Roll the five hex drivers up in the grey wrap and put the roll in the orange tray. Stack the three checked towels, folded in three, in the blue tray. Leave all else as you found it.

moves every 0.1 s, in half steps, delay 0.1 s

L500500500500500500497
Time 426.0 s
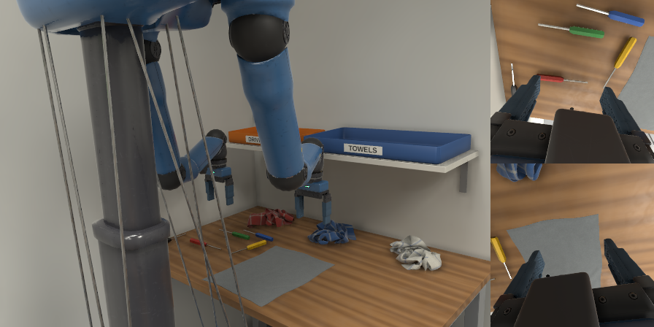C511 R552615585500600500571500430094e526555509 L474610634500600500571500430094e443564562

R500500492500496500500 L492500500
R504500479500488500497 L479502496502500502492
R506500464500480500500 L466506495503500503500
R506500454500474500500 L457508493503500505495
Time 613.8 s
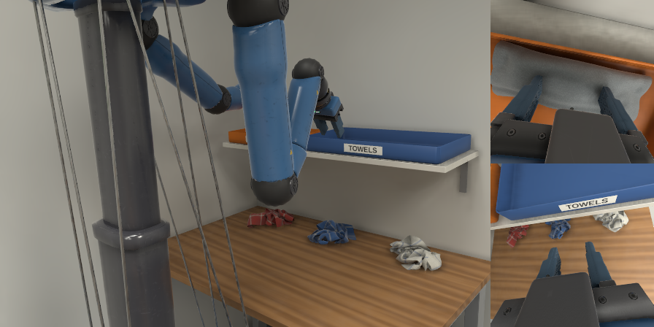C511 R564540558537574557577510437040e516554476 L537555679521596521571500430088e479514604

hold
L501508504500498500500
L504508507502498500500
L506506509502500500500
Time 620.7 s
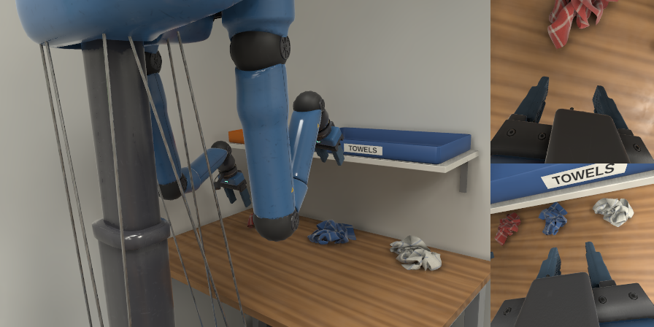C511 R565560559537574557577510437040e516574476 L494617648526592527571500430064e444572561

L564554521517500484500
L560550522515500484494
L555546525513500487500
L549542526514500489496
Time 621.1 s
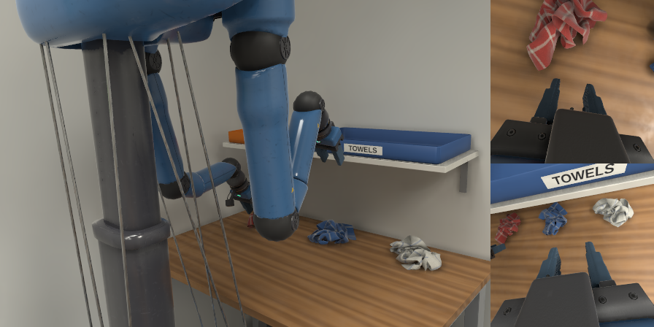C511 R565560558537574557577510437040e516574476 L508629652537585537571500430038e446571562

L545540527512500489500
L543538527510500490496
L541534528510500490500
L537530527510500492500
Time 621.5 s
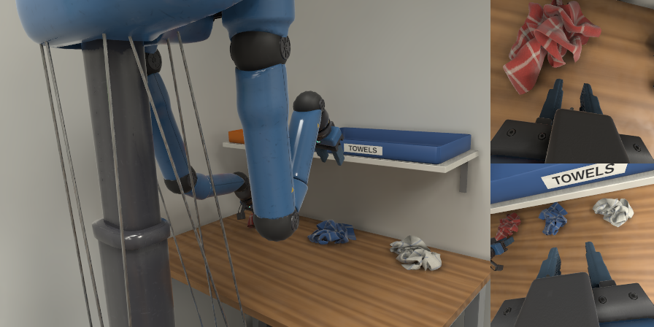C511 R565560559537574557577510437040e516574476 L518639658543579544571500430030e451569568

L529522522507500492500
L518514517505500495500
L508508508503500497500
hold
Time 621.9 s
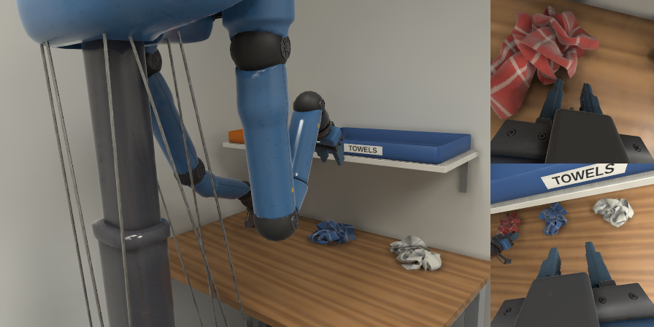C511 R565560559537574557577510437040e516574476 L525644663547574548571500430030e457565575

hold
hold
hold
L503500503
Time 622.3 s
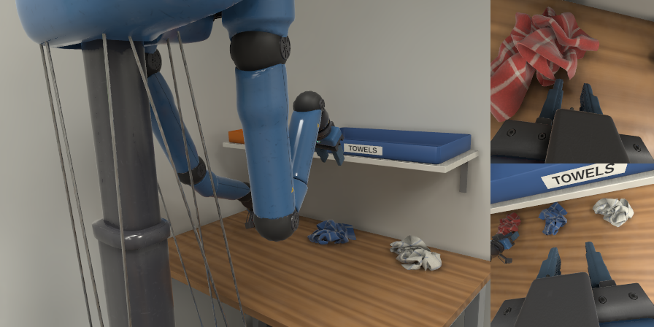C511 R565560558537574557577510437040e516574476 L525644663548573549571500430030e457565576

L506502507
L508502508
L508502507
L508502507
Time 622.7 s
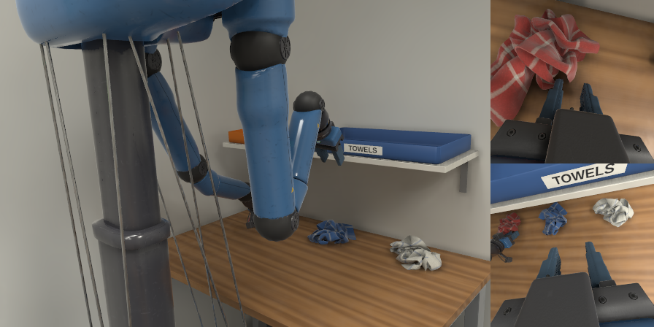C511 R565560559537574557577510437040e516574476 L526645665548573549571500430030e459563578

L508500507
L508502507
L506504507
L506502509
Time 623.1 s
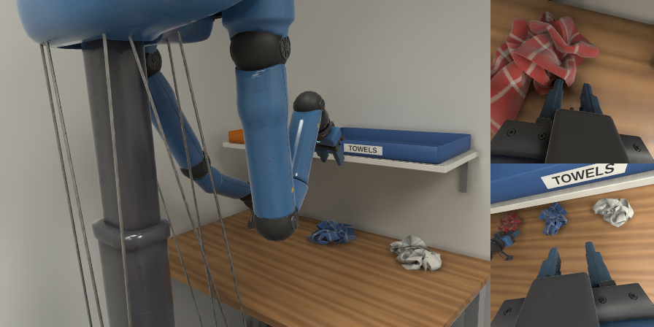C511 R565560559537574557577510437040e516574476 L528645666548573549572500430030e461561581

L508502508
L508502508
L508504507
L508502507
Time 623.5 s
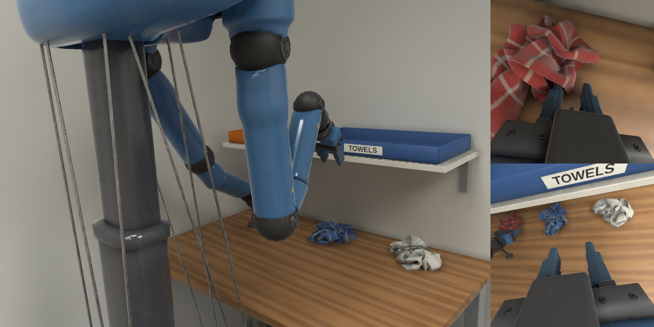C511 R565560559537574557577510437040e516574476 L529646668548573549571500430030e464558585

L510502508
L510502508
L506500507e527458539
Le518470527
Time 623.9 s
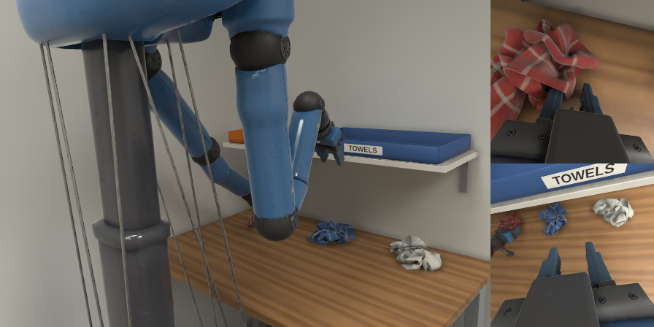C511 R565560559537574557577510437040e516574476 L531647670548573549572500430030e469552591

hold
hold
L500500500
hold
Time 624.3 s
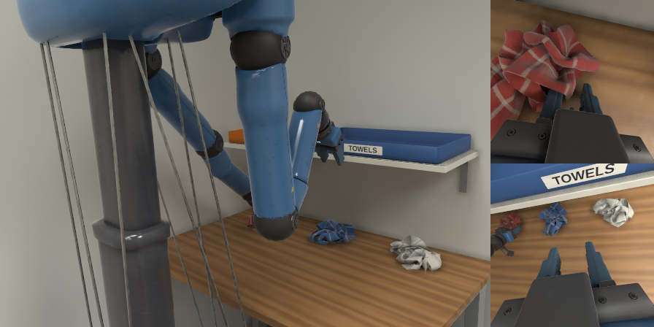C511 R565560559537574557577510437040e516573475 L532647670548573549571500430030e471548594

hold
hold
hold
hold
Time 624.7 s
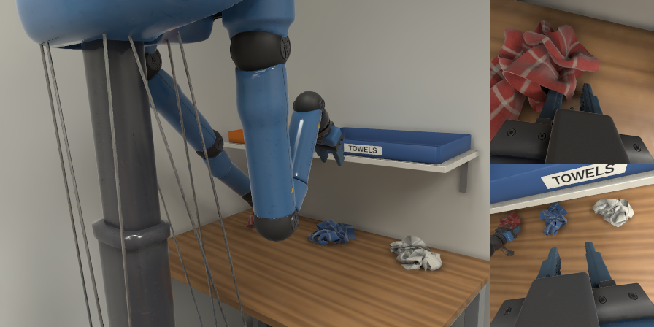C511 R565560559537574557577510437040e516574476 L532647670548573549571500430030e471548594

L500498500500500500471
hold
hold
hold
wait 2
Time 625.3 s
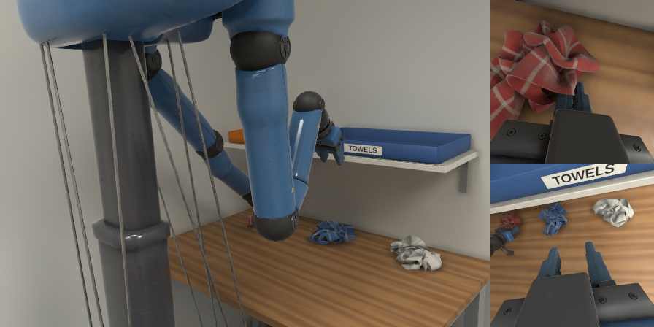C511 R565560559537574557577510437040e516574476 L532647670548573549571500430005e471548595

hold
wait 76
R500500500500498498500 L496498493
L489496486
R497500497497496497500 L480492482
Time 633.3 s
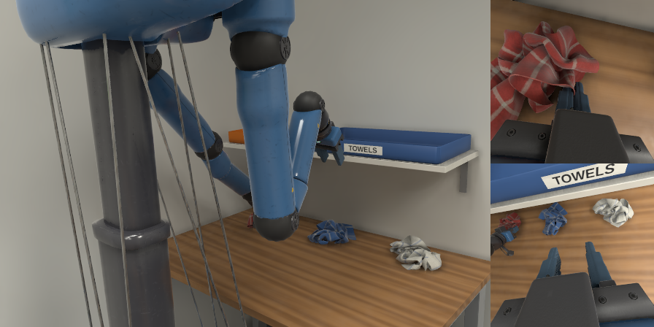C511 R565560559537574557578509438040e516574475 L532647670548573548571500430005e469552592

R497502495497492495500 L474484475
R497504497496490493500 L466482465
R499506496496490491500 L460476460
R499510494496488491500 L460468458502502500500
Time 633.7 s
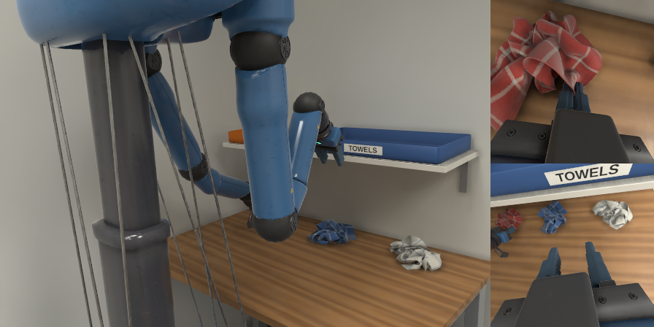C511 R564561558537573557581505442040e516574474 L526644664548573548572500430005e458564577

R496512493499486494500 L459464452502508502500
R496512493503484495503 L457460446503516503500
R498516492505484497500 L456452438505520505500
R498520492507484496504 L455446434505522505500
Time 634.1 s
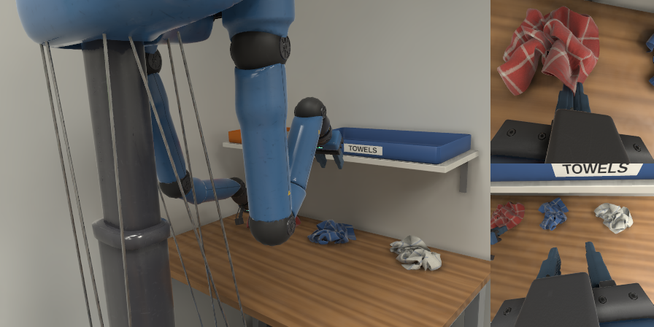C511 R564563557534572560587500451040e513574470 L516637653549574546567502426005e446572561

R498524490507482496500 L461440433505524505500
R498524490505482497500 L468438439505524505500
R498524492508482498500 L479438449507524505500
R498524492508482498503 L487438460511526502500
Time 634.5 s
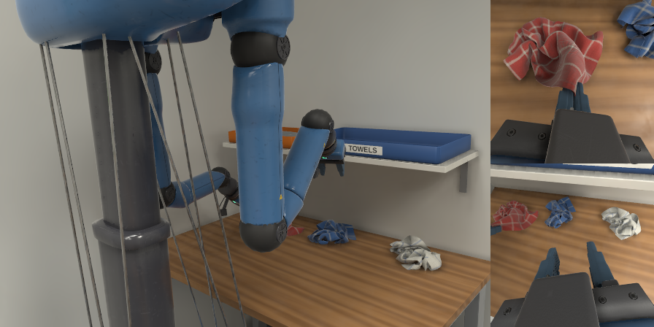C511 R563569555526567569594500465044e507574461 L506622637554574540552509415005e435574543

R500524492508482498500 L495436466512528499500
R499524494510482498500 L497434468514530499500
R498526492510482500500 L499434466515530501500
R498526492510482500504 L501432467515530501500
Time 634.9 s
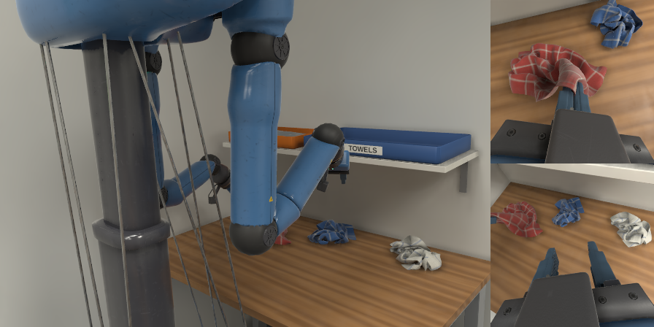C511 R563574553518563576597501476047e503573458 L504609630561571536535516408005e432574538

R498526492510484498500 L503430469514530499500
R499526494508484498500 L504430471512530499500
R499526494508482498500 L506428472512530499500
R499526494510482498503 L510426473514528499500
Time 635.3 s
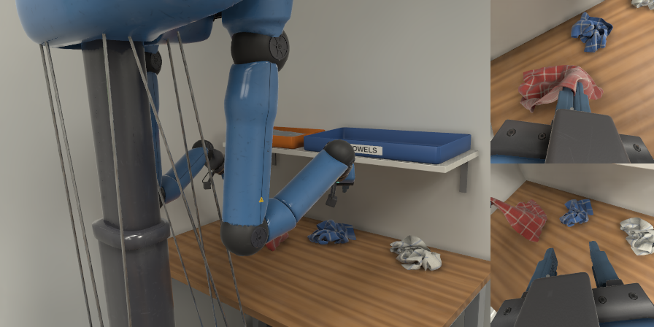C511 R563580552508557582599501490051e499573457 L504594623568568528513527405005e432574536

R497524495510482500500 L513426475514528499500
R497524495508482500500 L515424476514530497500
R497524497508482500500 L518422480513528495500
R496522499509484502500 L520420481514526491500
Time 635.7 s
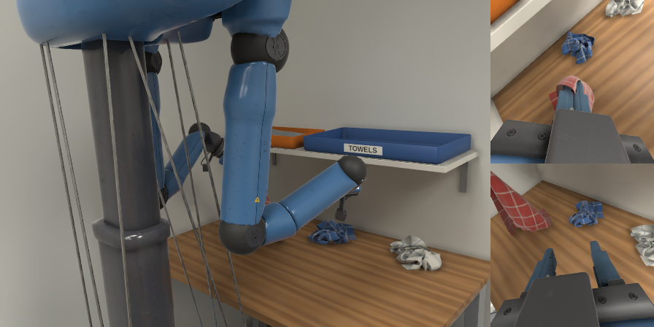C511 R562586551496551586600500504054e498573458 L507577617574564520492537408005e433574540

R496522499509484502500 L522418481516526488500
R496522499511484502503 L522416481515526486500
R495520497511482502500 L522414479513526487500
R495520497509482502504 L522412479513526487500
